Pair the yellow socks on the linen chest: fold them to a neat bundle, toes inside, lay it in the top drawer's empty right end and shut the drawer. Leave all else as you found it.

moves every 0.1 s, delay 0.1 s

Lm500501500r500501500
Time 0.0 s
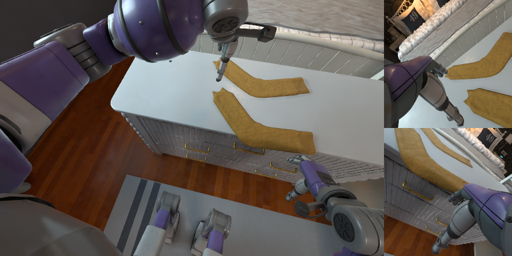C565 R576621264500600500533500594096t515488623i521606624m504606625r487607622e563586167 L524579340500600500467500406096t515512623i521394624m504394625r487393622e443552315 E519564

R500498500501499501500t500506501i500494501m500494500r500494500 L497501500t500494501i500506501m500506500r500506500
R500495501502496502500t500511501i500489501m500488500r500488500 L491503500501502499500t500489501i500511501m500512500r500512500
R500490502504492505500t500511501i500488501m500488500r500488500 L481506500502504499500t500489501i500512501m500512500r500512500
R500484503507488508500t500512500i500488500m500488500r500488500 L471509501504505498500t500487500i500512500m500512500r500512500
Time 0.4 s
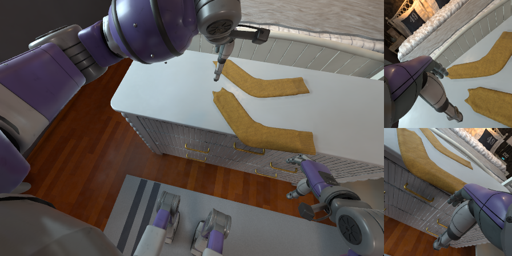C565 R576620264498600502529499596087t515496624i521597626m504598625r488598622e564585167 L522579340501600501465501406087t515504624i521403626m504402625r488402622e441553314 E519564

R500479504509483511500t500512500i500489500m500488500r500488500 L461512501505507497500t500488500i500512500m500512500r500512500
R500474505511480512500t500512500i500489500m500488500r500488500 L454515501505508497500t500488500i500511500m500512500r500512500
R497474508511480512500t500513500i500489500m500488500r500488500e535474498 L451516501505508497500t500487500i500511500m500512500r500512500e436492470
R492477511509482510500t500511500i500488500m500488500r500488500e528484507 L451516501506509497500t500489500i500512500m500512500r500512500e438485466
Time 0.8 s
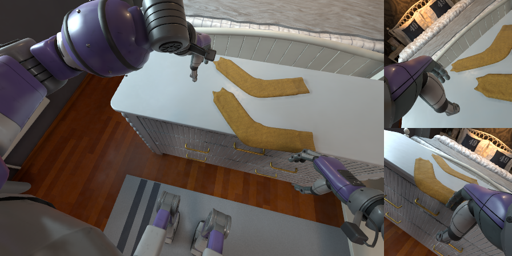C565 R576610267480597513504487599059t515510624i521583626m504584625r488584622e578574163 L505585341505600508455510411059t515490624i521417626m504417625r488416622e420554307 E519564

R483482516506484507500t500510500i500493500m500490500r500495500 L450517501506509496500t500490500i500511500m500511500r500511500e441480461
R473487521503486502500t500502500i500494500m500495500r500495500 L449517501506509496500t500492500i500505500m500505500r500505500
R464494526500490497500t500502500m500497500r500497500 L453515501505508497500t500498500i500504500m500504500r500504500
R458498531498492494500t500499500i500498500m500499500e510524548 L459513502504507497500t500497500
